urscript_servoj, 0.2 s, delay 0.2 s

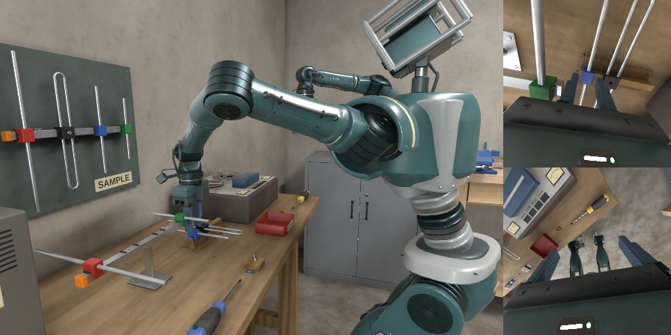R joints 121 24 -97 85 -62 98 -118, 458 -85 305, 0 0 -100, 0 -100 0, 110. L joints -45 119 21 96 110 -62 43, 434 439 67, 0 0 -100, 44 -90 0, 33. Torso joints 377. Base. Camera -249 823 366, 74 -65 -18, -67 -75 -2
servoj([2.1125, 0.4165, -1.6922, 1.4857, -1.0860, 1.7136, -2.0665]) # right
rq_move(0) # right
servoj([-0.7815, 2.0690, 0.3648, 1.6670, 1.9113, -1.0883, 0.7426]) # left
rq_move(179) # left
set_torso([0.377])
set_base([0.000, 0.000, 0.0000])

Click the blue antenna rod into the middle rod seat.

servoj([-0.8077, 2.0738, 0.3603, 1.6724, 1.8906, -1.0510, 0.7598]) # left
set_base([0.000, 0.000, 0.0001])
